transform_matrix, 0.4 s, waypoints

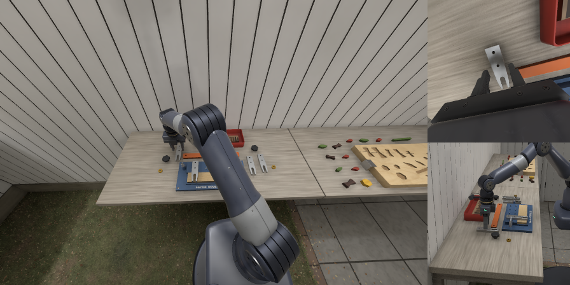R 546 336 39, 0 0 -100, 0 -100 0, 44. Base. Camera 20 152 673, 66 -3 -75, -4 -100 0
matrix: 1.000 0.001 -0.003 0.546 0.001 -1.000 -0.005 0.336 -0.003 0.005 -1.000 0.039; gripper: 0.044
base: 0.000 0.000 0.000

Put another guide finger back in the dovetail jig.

matrix: 1.000 0.001 0.002 0.546 0.001 -1.000 -0.002 0.336 0.002 0.002 -1.000 0.013
